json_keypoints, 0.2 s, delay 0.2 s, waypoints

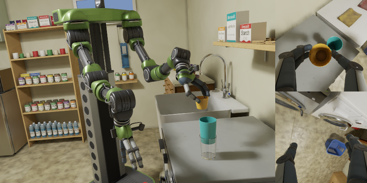R 712 -451 94, 32 -12 -94, 88 -32 34, 126, tips 0 -75 146, 12 74 147, -12 74 147. L 783 -60 251, 64 7 -77, -3 -99 -11, 50, tips 0 33 145, 12 -32 146, -12 -36 147. Camera 1289 -926 536, -71 67 -23, 70 71 -9
{"right": {"points": [673.7, -437.3, 206.4, 647.9, -428.0, 68.6, 777.0, -474.5, 118.8], "thumb": [0.0, -74.8, 145.6], "index": [11.5, 73.6, 146.7], "middle": [-11.5, 73.6, 146.7]}, "left": {"points": [706.5, -68.0, 342.8, 782.3, -94.4, 247.0, 784.3, -25.0, 254.9], "thumb": [0.0, 33.2, 145.4], "index": [11.5, -31.6, 145.9], "middle": [-11.5, -35.9, 146.5]}}

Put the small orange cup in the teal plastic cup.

{"right": {"points": [673.6, -437.2, 206.4, 647.9, -427.8, 68.6, 777.0, -474.4, 118.8]}, "left": {"points": [751.1, -110.8, 337.3, 827.5, -130.5, 242.6, 828.8, -74.7, 248.7], "thumb": [0.0, 29.9, 145.0], "index": [11.5, -31.9, 145.7], "middle": [-11.5, -30.8, 146.4]}}
